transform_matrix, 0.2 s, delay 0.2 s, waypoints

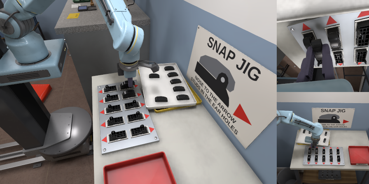R 500 -347 63, 1 13 -99, -7 -99 -13, 16. Camera 431 -810 442, 16 72 -68, 97 -23 -2
matrix: 0.997 -0.074 0.005 0.500 -0.074 -0.989 0.131 -0.347 -0.005 -0.131 -0.991 0.063; gripper: 0.016

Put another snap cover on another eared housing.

matrix: 1.000 -0.005 -0.001 0.429 -0.005 -0.976 0.216 -0.319 -0.002 -0.216 -0.976 0.054; gripper: 0.000
